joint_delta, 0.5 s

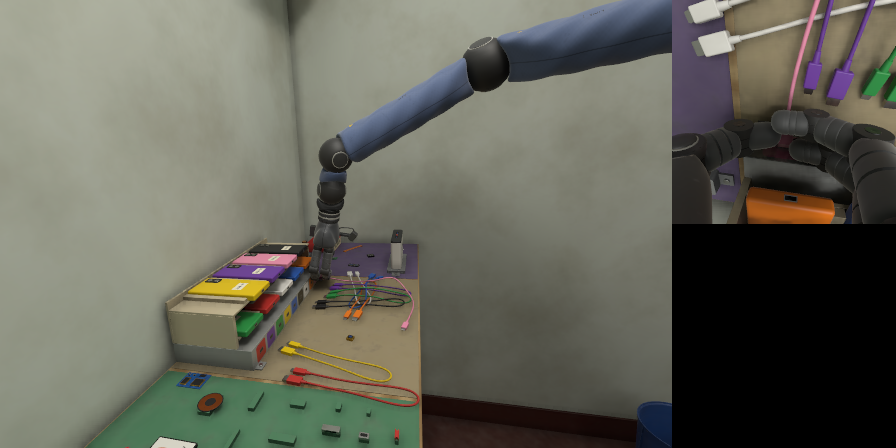R joints 92 25 -124 66 -53 5 27, 999 -273 825, 20 -3 -98, -30 95 -9, 0, tips 0 -14 160, 15 -2 155, -15 16 161. Torso joints 772. Base. Camera 495 499 1200, 49 -84 -23, -87 -49 -5

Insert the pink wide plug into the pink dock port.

R500498501498497501504513t500493499i500512501m500508500 B500500500
